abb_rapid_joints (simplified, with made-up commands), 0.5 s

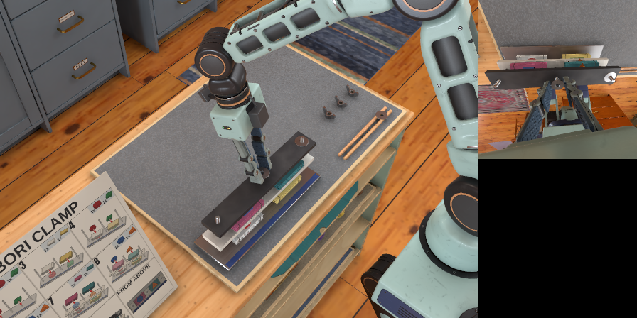R joints 9 31 31 103 -14 70 13, 416 104 165, -30 -8 -95, 26 -97 0, 28. Torso joints 311. Base. Camera -1 648 1064, 40 -47 -79, -75 -66 0
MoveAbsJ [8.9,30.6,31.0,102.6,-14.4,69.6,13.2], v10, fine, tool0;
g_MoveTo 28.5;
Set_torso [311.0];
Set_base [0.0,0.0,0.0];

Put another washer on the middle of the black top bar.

MoveAbsJ [8.5,31.7,30.5,103.2,-14.9,68.1,13.5], v30, fine, tool0;
g_MoveTo 22.8;
Set_base [0.0,0.1,0.0];
